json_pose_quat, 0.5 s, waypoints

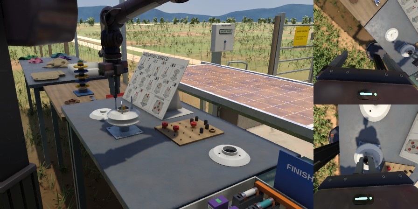R 361 -99 167, 0 0 -100, 91 -42 0, 13. L 461 318 443, 0 0 -100, 0 -100 0, 110. Base. Camera -511 -593 440, 89 32 -32, 34 -94 0
{"right": {"position": [0.361, -0.099, 0.167], "rotation": [0.002, 0.844, 0.537, -0.001], "gripper": 0.013}, "left": {"position": [0.461, 0.318, 0.443], "rotation": [0.001, 1.000, 0.000, -0.001], "gripper": 0.110}, "base": [0.000, 0.000, 0.000]}

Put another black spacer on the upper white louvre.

{"right": {"position": [0.361, -0.098, 0.130], "gripper": 0.000}, "left": {"rotation": [0.000, 1.000, 0.000, 0.000]}}
